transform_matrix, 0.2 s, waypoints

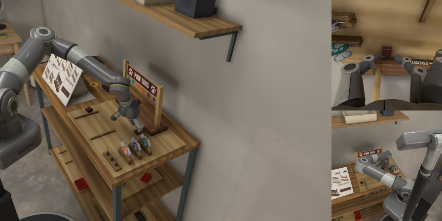R 564 -264 71, 31 -13 -94, 42 91 1, 42, tips 0 -34 176, 30 125 157, 0 31 178, -30 125 157. Base. Camera -377 -841 937, 75 33 -57, 47 -88 10
matrix: -0.854 0.415 0.313 0.564 0.394 0.910 -0.132 -0.264 -0.340 0.011 -0.941 0.071; gripper: 0.042; thumb: 0.000 -0.034 0.176; index: 0.030 0.125 0.157; middle: 0.000 0.031 0.178; ring: -0.030 0.125 0.157
base: 0.000 0.000 0.000

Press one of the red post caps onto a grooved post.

matrix: -0.854 0.415 0.314 0.570 0.394 0.910 -0.131 -0.267 -0.340 0.012 -0.940 0.053; index: 0.030 0.124 0.157; middle: 0.000 0.032 0.178
